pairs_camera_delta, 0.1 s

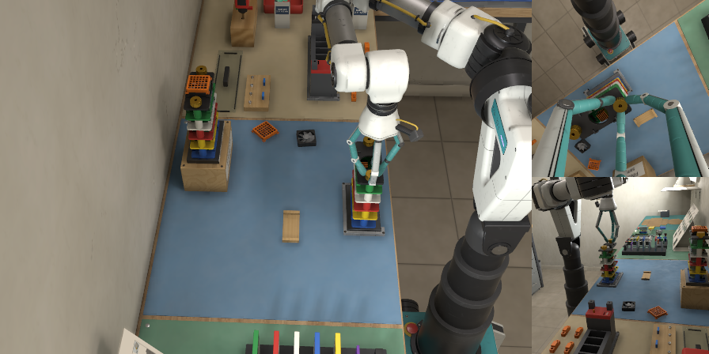R 231 -5 1432, 2 65 76, -92 31 -24, 20, tips 0 -16 199, 14 8 199, -14 9 199. Base. Camera 1283, -2 -65 -76

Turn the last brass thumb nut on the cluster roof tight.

position x=+0 y=+0 z=+0 rotation rx=+0.8 ry=+23.6 rz=+27.2 grip=-15 thumb thumb_x=+0 thumb_y=+7 thumb_z=-2 index index_x=-8 index_y=-5 index_z=-3 middle middle_x=+8 middle_y=-8 middle_z=-3 | base forward=+0 left=+0 turn_left=+0.0
